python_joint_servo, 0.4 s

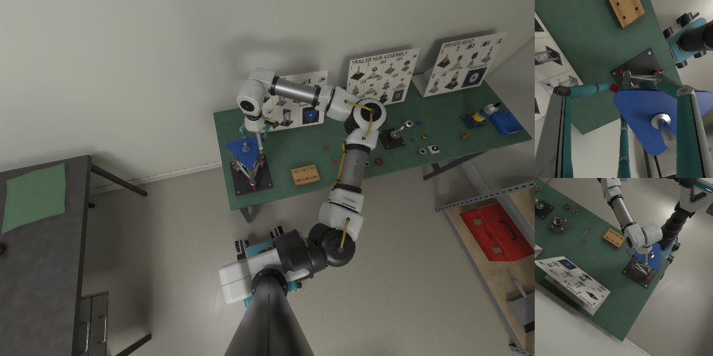R joints 111 40 -101 94 -78 92 118, 525 -135 1067, 2 -5 -100, -43 90 -5, 61, tips 0 -35 199, 33 20 198, -32 19 199. Torso joints 367. Base. Camera 56 -25 1866, 34 -11 -93, -31 -95 0
arm.servo_j([1.932, 0.690, -1.762, 1.646, -1.367, 1.602, 2.056])
arm.gripper.move(0.061)
arm.move_thumb(0.000, -0.035, 0.199)
arm.move_index(0.033, 0.020, 0.198)
arm.move_middle(-0.032, 0.019, 0.199)
torso.move(0.367)
base.move(0.000, 0.000, 0.000)

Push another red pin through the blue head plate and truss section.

arm.servo_j([1.931, 0.692, -1.761, 1.647, -1.367, 1.602, 2.056])
arm.gripper.move(0.050)
arm.move_thumb(0.000, -0.033, 0.199)
arm.move_index(0.027, 0.015, 0.199)
arm.move_middle(-0.027, 0.016, 0.200)
